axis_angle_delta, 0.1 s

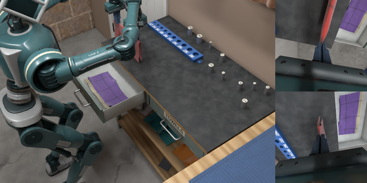R 541 -68 954, 0 0 -100, -100 -1 0, 2. L 542 127 953, 0 -1 -100, -100 -1 0, 2. Base. Camera -108 -1212 1884, 34 62 -71, 84 -53 -6

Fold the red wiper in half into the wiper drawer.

right position: -2.1 -1.3 -0.1; rotation: -0.06 1.00 -0.06 0.3; gripper: 0.0
left position: -2.1 -1.2 -0.1; rotation: -0.09 1.00 -0.04 0.3; gripper: 0.0
base: 0.0 0.0 0.0
